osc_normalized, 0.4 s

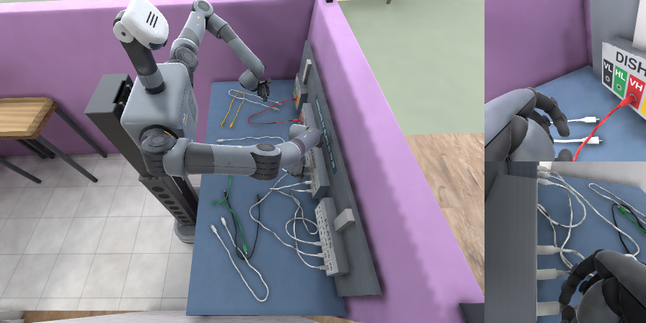R 582 -75 68, 40 6 -91, -48 -84 -27, 0, tips 15 38 108, 24 53 110, 6 45 64, -14 43 56. L 444 373 139, 39 -12 -91, -12 -99 9, 6, tips 17 -31 108, 25 -62 109, 6 -44 75, -13 -41 67. Base. Camera 334 -569 984, -3 53 -85, 100 -1 -4

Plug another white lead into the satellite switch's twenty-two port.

[0.036, 0.013, 0.008, 0.000, 0.000, 0.000, 0.99, 0.000, 0.000, 0.000, 0.000, 0.000, 0.000, 0.000, 0.000, 0.000, 0.000, 0.000, 0.000, 0.000, 0.000, 0.000, 0.000, 0.000, 0.000, 0.88, 0.000, 0.000, 0.000, 0.000, 0.000, 0.000, 0.000, 0.000, 0.000, 0.000, 0.000, 0.000, -0.001, 0.000, -0.002]
